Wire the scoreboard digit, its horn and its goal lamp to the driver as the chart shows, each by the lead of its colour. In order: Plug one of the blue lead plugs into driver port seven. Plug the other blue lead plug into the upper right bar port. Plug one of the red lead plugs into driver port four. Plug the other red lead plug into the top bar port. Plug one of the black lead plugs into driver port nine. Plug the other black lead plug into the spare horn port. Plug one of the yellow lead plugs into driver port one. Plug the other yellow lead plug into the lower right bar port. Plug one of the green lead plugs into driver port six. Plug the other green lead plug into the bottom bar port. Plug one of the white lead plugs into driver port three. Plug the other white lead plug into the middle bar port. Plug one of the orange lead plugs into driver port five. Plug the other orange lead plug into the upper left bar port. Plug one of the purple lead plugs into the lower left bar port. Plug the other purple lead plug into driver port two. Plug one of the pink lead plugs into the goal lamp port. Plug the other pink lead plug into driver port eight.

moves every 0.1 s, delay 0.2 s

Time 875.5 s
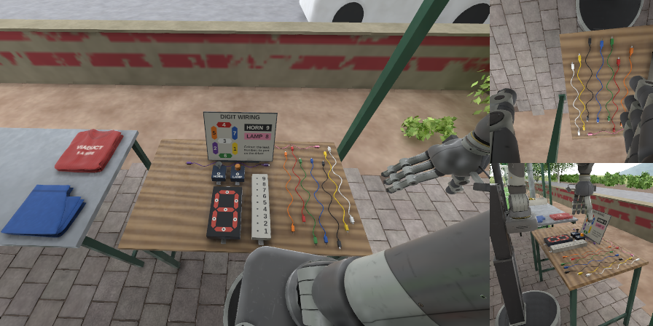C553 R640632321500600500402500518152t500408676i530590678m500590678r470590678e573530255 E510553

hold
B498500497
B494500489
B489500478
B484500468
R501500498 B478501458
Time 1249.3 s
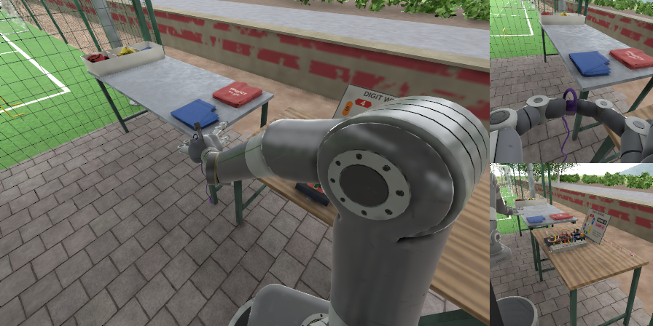C546 R456621392457531585588497547007t500483657i530625657m500514660r470619662e535535276 E517546

R500496499
hold
hold
hold
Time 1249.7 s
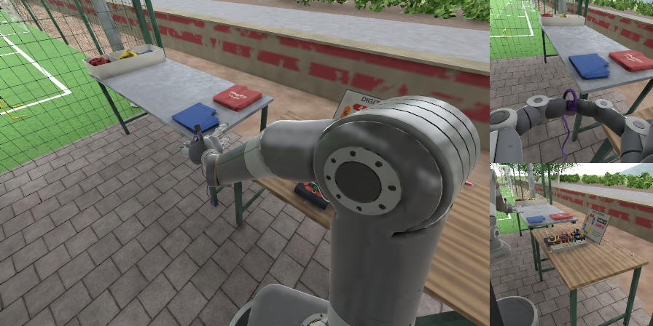C546 R456623392457531585588497547007t500483657i530625657m500514660r470619662e535536277 E517546

hold
hold
hold
hold
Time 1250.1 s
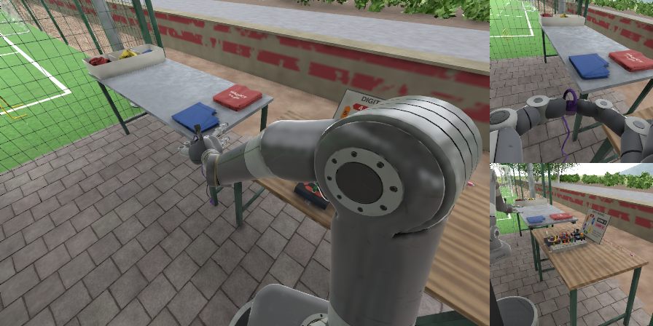C546 R456623392456531585588497547007t500483657i530625657m500514660r470619662e535536277 E517546

hold
hold
hold
hold
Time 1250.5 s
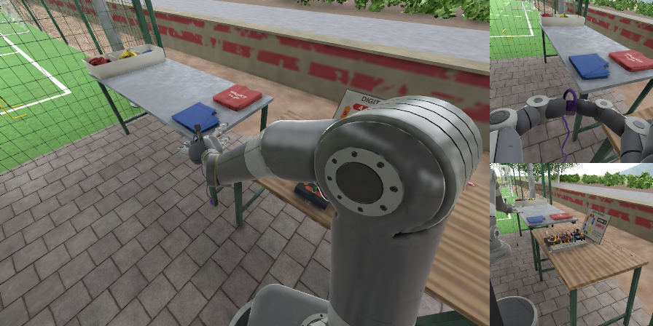C546 R456623392457531585588497547007t500483657i530625657m500514660r470619662e535536277 E517546

hold
R497490505501501500500
R495480510501502500500
R493472513501502501500
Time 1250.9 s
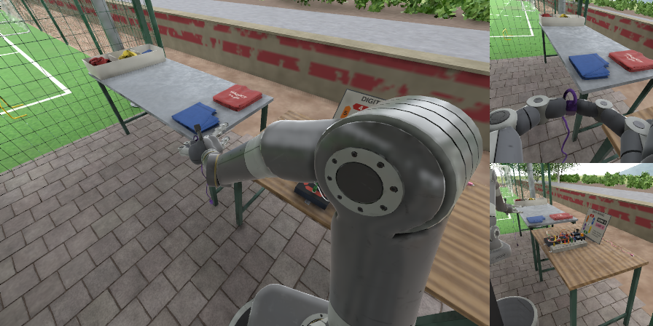C546 R456622392457531585589497546007t500483657i530625657m500514660r470619662e535536277 E517546

R494466517502503501500
R498461521503504501500
R500460522503503501500
R507460523502504501500
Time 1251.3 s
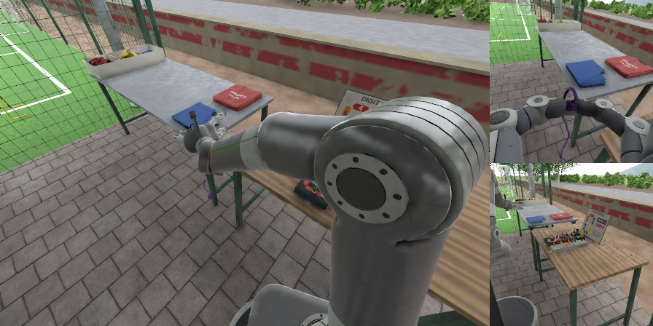C546 R454609399460528587590497543007t500483657i530625657m500514660r470619662e534535275 E517546

R513462523502504501500
R519464523503503501500
R525468522503504501500
R531472521503504501500
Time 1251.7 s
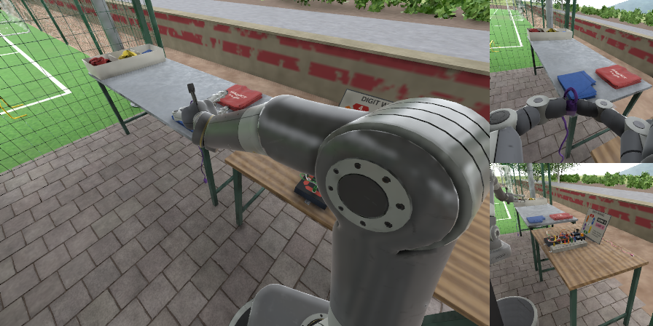C546 R458592409464524590593497538007t500483657i530625657m500514660r470619662e535535273 E517546

R534475520503503501500
R538480519503504501500
R540483517503504501500
R541486515503504501500
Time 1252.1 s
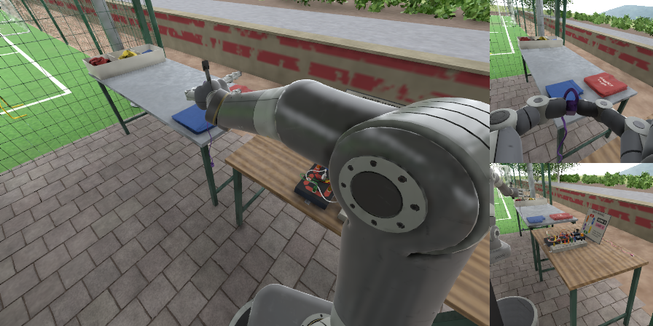C546 R472580419469520593595496532007t500483657i530625657m500514660r470619662e538534272 E517546

R543488514502504501500
R544491514502504501500
R545493513503504501500
R545495512503503501500
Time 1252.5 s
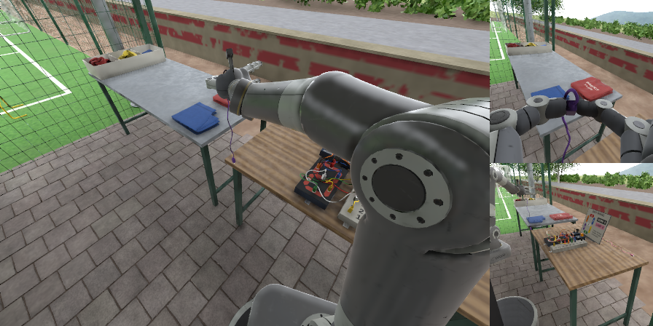C546 R491574426475516595596497526007t500483657i530625657m500514660r470619662e544533272 E517546

R545496511503503500500
R545497510503504500500
R545498509503504501500
R543499509502503501500
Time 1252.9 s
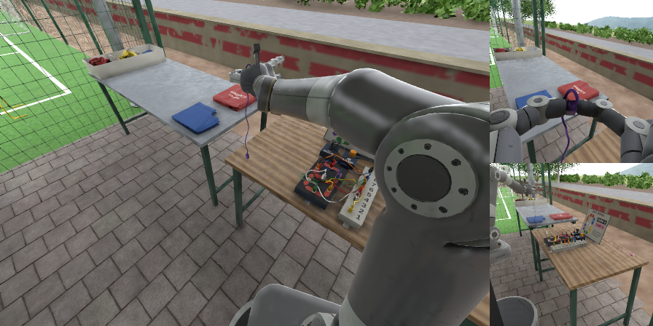C546 R511571431480512597598496521007t500483657i530625657m500514660r470619662e549533273 E517546

R541500508502503500500
R535500507502503500500
R529501505502503500500
R524501504
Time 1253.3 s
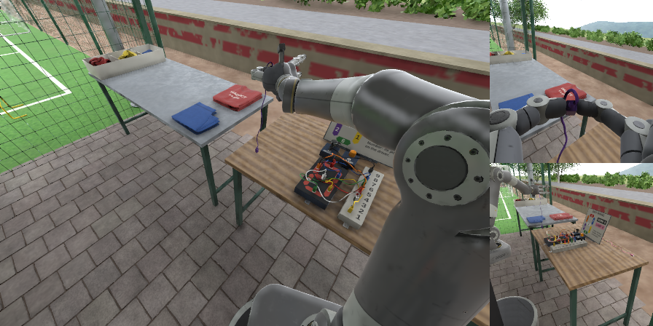C546 R530571435485509598599496516007t500483657i530625657m500514660r470619662e555534274 E517546

R518500503501501501500
R510499501501501501500
R502500500
hold
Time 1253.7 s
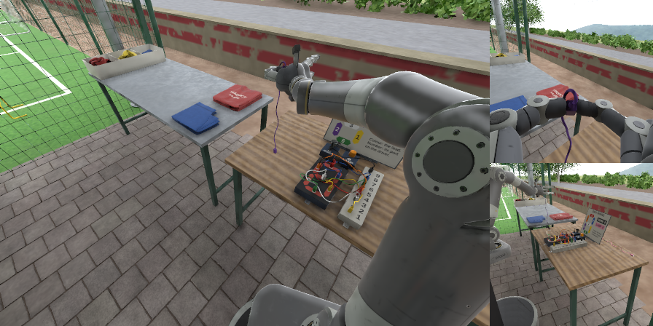C546 R540571436487507599599497513007t500483657i530625657m500514660r470619662e557535275 E517546

hold
hold
hold
B507500500
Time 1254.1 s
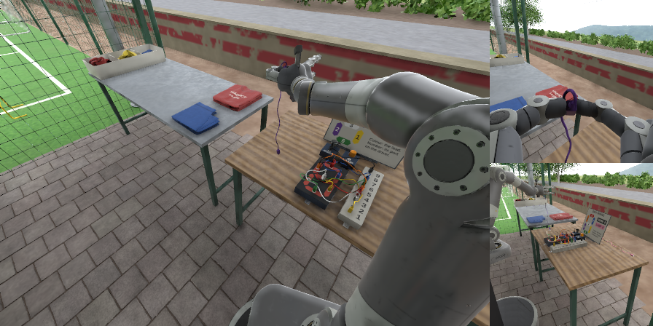C546 R540572436487506599599497513007t500483657i530625657m500514660r470619662e557535275 E517546

B520500500
B534500500
B545500499
B552500499
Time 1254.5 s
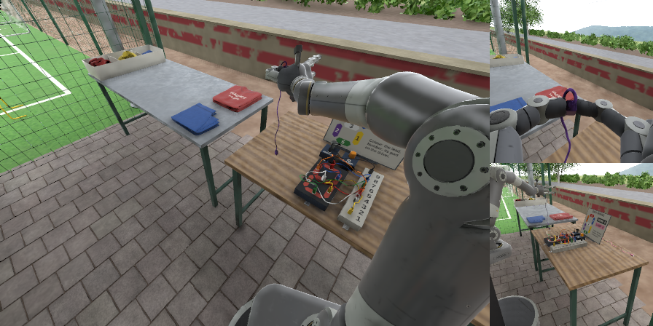C546 R540571436487506599599497513007t500483657i530625657m500514660r470619662e558535278 E517546

B556500500
B557500500
B552500499
B544500499
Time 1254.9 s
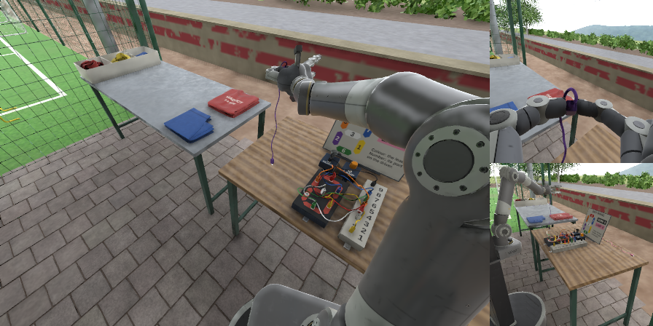C546 R540571436487506599599497513007t500483657i530625657m500514660r470619662e558535278 E517546

B533500500
B519500500
hold
hold
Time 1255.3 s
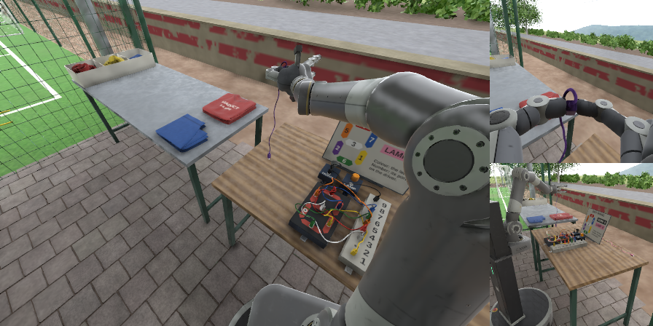C546 R540572436487507599599497513007t500483657i530625657m500514660r470619662e557535275 E517546

hold
hold
hold
E499501
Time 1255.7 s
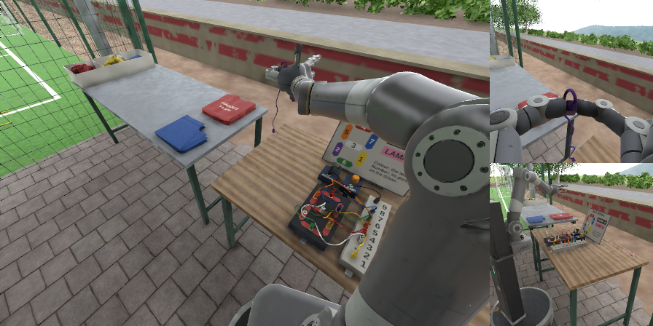C546 R540571436487506599599497513007t500483657i530625657m500514660r470619662e557535275 E517546

E484503
E456507
E422512
E395517
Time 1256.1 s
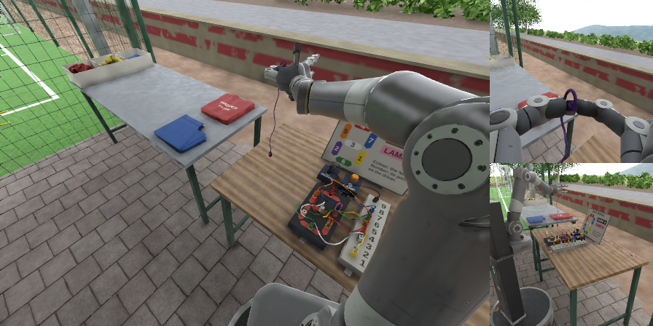C547 R532571438484506598599497517007t500483657i530625657m500514660r470619662e555534277 E515546

E382519
E386518
E407515
E441510
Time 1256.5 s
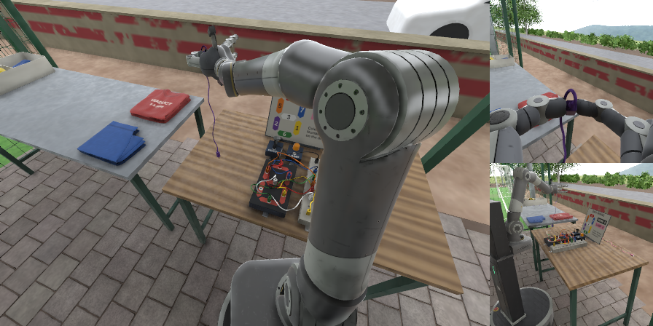C551 R438570431443506582582497557007t500483657i530625657m500514660r470619662e528533296 E490550

hold
hold
hold
hold
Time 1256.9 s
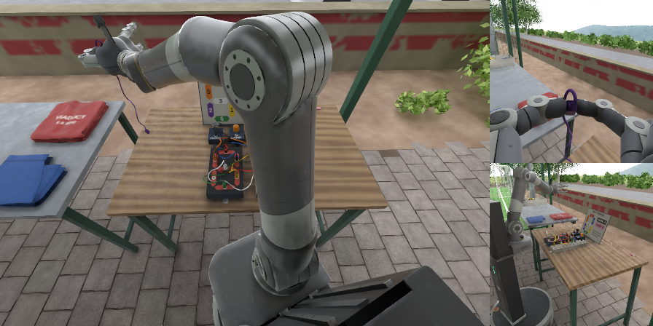C553 R388569408424506564564497577007t500483657i530625657m500514660r470619662e510532301 E475553

hold
hold
hold
hold
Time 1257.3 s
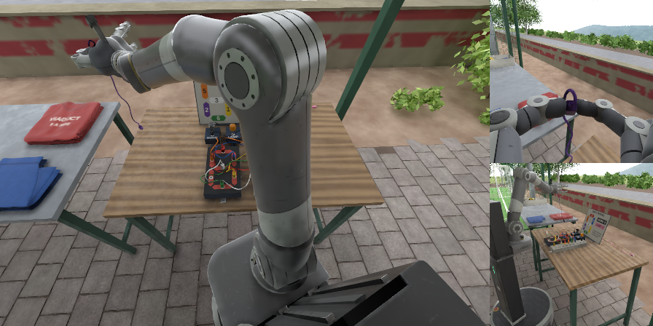C553 R387569407423506564564497577007t500483657i530625657m500514660r470619662e509532301 E474553

hold
hold
hold
hold
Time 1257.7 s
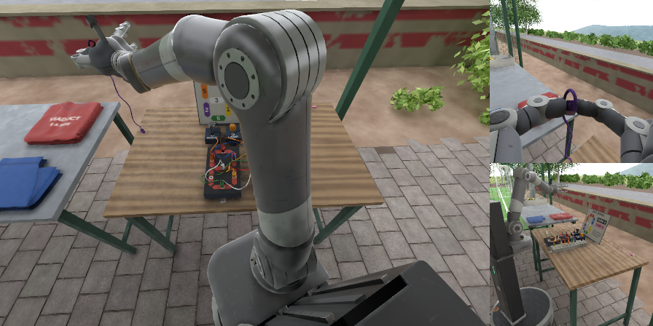C553 R387569407423506564564497577007t500483657i530625657m500514660r470619662e509532301 E474553

hold
hold
hold
hold
